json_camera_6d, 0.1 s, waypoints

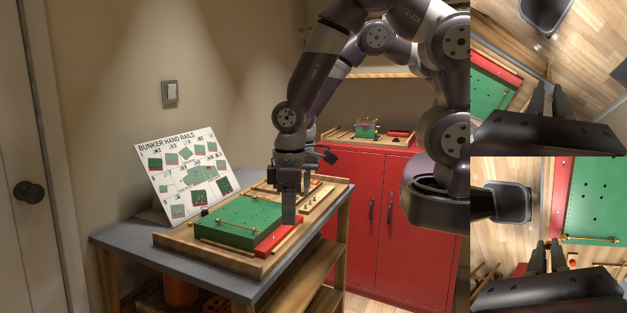R 205 103 1045, 3 97 25, -95 -5 31, 15. L 118 132 754, 3 97 24, -15 25 -96, 20. Base. Camera 494, -3 -97 -24
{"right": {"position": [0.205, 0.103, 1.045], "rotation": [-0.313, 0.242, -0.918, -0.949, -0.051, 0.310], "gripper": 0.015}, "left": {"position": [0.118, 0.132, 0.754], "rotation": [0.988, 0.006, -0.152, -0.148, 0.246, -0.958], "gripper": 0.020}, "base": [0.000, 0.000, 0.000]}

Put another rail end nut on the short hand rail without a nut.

{"right": {"position": [0.205, 0.103, 1.046], "rotation": [-0.299, 0.238, -0.924, -0.954, -0.050, 0.296], "gripper": 0.000}, "left": {"position": [0.118, 0.132, 0.755], "rotation": [0.988, 0.006, -0.152, -0.149, 0.245, -0.958], "gripper": 0.020}, "base": [-0.037, 0.058, -0.001]}
